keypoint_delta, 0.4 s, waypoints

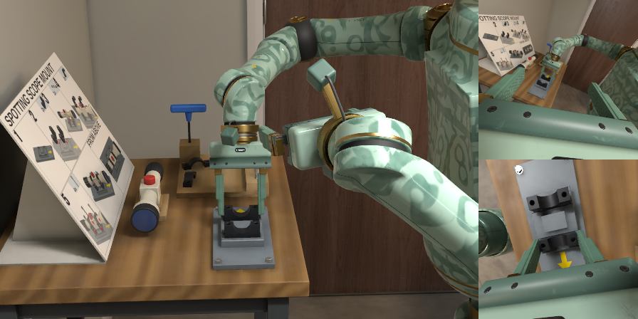R -6 621 1314, 0 94 -33, -100 0 -2, 61. L 86 339 959, -22 18 96, 96 -10 24, 110. Base. Camera 666, -1 37 93, 100 1 0

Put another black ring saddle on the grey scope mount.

R500500499510501503488500501 L500500500 B500500500
